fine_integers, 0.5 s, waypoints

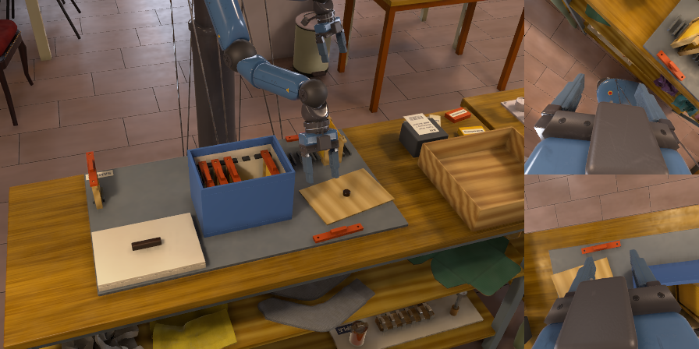R 672 -344 209, 42 -24 -88, -47 -88 2, 64. L 287 215 213, 39 0 -92, 0 -100 0, 94. Base. Camera 1326 -1316 1200, -51 57 -65, 73 68 2
67224,-34390,20929,28345,-6986,7214,6446,28690,21509,21253,30764,-5,6289,9400,0,0,0

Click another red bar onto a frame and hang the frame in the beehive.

73781,-32494,16828,27922,-6458,9051,6446,28696,21515,21032,30763,-5,6281,9400,-3,0,0
